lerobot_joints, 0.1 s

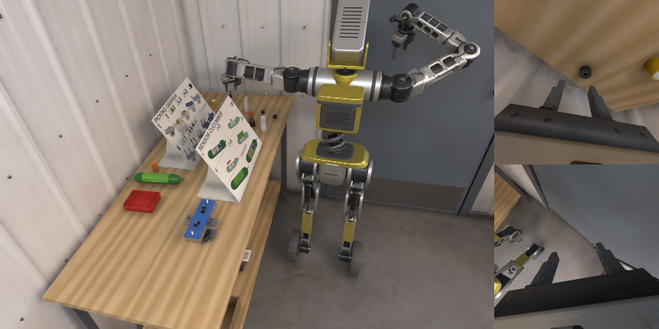R joints 115 54 -77 113 -79 105 3, 406 -220 1184, 31 1 -95, 80 -54 26, 70. L joints 101 80 -123 60 -84 49 17, 430 684 897, 32 23 -92, -59 81 0, 45. Torso joints 422. Base. Camera -1354 -88 1883, 72 29 -63, 31 -95 -7
{"right_j1.pos": 115.0, "right_j2.pos": 54.3, "right_j3.pos": -77.4, "right_j4.pos": 113.0, "right_j5.pos": -78.7, "right_j6.pos": 104.8, "right_j7.pos": 3.5, "right_grip.pos": 64, "left_j1.pos": 100.7, "left_j2.pos": 80.2, "left_j3.pos": -123.5, "left_j4.pos": 60.5, "left_j5.pos": -83.7, "left_j6.pos": 48.9, "left_j7.pos": 17.5, "left_grip.pos": 41, "t1.pos": 422.1, "forward.pos": 0.0, "left.pos": 0.0, "turn_left.pos": 0.0}

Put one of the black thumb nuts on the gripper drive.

{"right_j1.pos": 115.0, "right_j2.pos": 54.3, "right_j3.pos": -77.4, "right_j4.pos": 112.9, "right_j5.pos": -78.8, "right_j6.pos": 104.8, "right_j7.pos": 3.4, "right_grip.pos": 64, "left_j1.pos": 99.0, "left_j2.pos": 80.9, "left_j3.pos": -123.8, "left_j4.pos": 60.8, "left_j5.pos": -83.1, "left_j6.pos": 47.2, "left_j7.pos": 17.0, "left_grip.pos": 41, "t1.pos": 422.1, "forward.pos": -0.2, "left.pos": 0.0, "turn_left.pos": 0.0}
